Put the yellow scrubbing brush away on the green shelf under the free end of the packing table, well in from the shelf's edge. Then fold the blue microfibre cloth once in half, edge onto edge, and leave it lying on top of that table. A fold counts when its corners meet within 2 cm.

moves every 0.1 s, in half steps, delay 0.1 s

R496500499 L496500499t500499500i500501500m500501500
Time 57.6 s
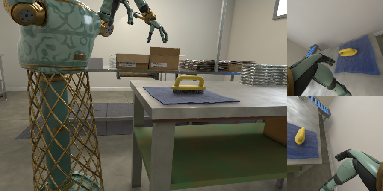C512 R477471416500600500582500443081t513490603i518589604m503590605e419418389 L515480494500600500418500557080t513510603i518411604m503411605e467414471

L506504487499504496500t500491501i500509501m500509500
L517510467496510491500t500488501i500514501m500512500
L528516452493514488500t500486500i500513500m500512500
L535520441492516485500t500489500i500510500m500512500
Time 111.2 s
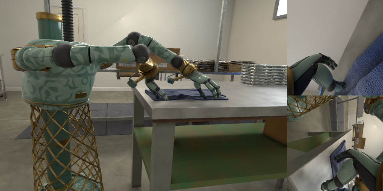C512 R517536408565576508478509597069t512498604i518580606m503581605e443502380 L566536418554584494463529588047t512491604i518431605m504430605e488483454

R494478500 L498480501
R492466500 L496466501
R489458501i499501499 L494458500500502500500t499499500
R487458501 L494456500t498498499
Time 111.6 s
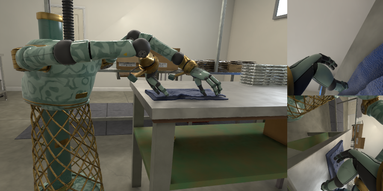C512 R517529408564576508478509597070t512498604i519580605m503581605e442498380 L567530418553584494464529588050t515493605i518431605m504430605e486480455

R487462501i499501500 L494462500t497498499
R490474499 L496474501t498499500
R492490500 L496488501
hold
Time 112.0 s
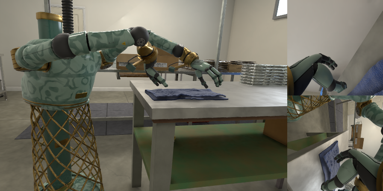C512 R516524408564576508478509597070t512498604i518581605m503581605e442495380 L566524418553585494464529589048t513491604i518431605m504430605e485478455

hold
R484490489499504504500t500496500i500503500m500503500 L480490513499496502500t500504500i500495500m500495500
R475480479498510508500t500491499i500508499m500509500 L460480524496494505500t500513500i500487500m500487500
R466474472497512510500 L446474529496494507500t500518498i500482499m500481500
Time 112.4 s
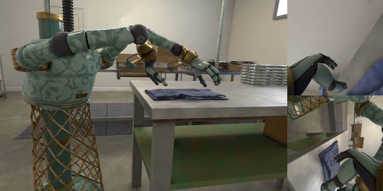C512 R514522405562578505481509598079t512494604i518586605m503585605e440493378 L563522420552585494461530587059t513496605i518425605m504425605e482473455

R463472467499514512500 L443472534495494509500i500486499
R464470465498514514500 L442470536497494510500
R466470466498514514500 L444472537497492510500
R469474469499512510500 L452476532495492509500e466468524
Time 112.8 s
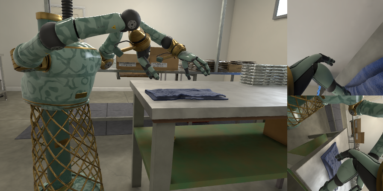C512 R507515397554584498491509599081t512489603i518589604m503590605e435488375 L551515428546588494455530584080t513510603i518411604m504411605e471464458

R474480474500510508500 L460480526496494507500t500501500e475474524
R485490488498506506500 L475490516
R492498498 L490498506
hold
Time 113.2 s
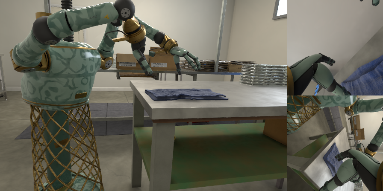C512 R504512394551586495495509599081t512489603i518589604m503590605e434486374 L545513431544590493452530582080t512511603i518412605m504411605e467459461

hold
hold
R496500501
L498498501
hold
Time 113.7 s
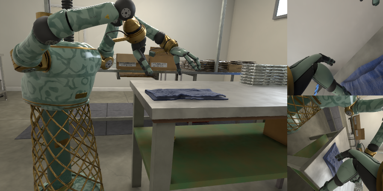C512 R504512394551586494495509599081t512489603i518589604m503590605e434486374 L545513431544590493452530582080t513510603i518412605m504411605e467459461

hold
hold
hold
L498500501
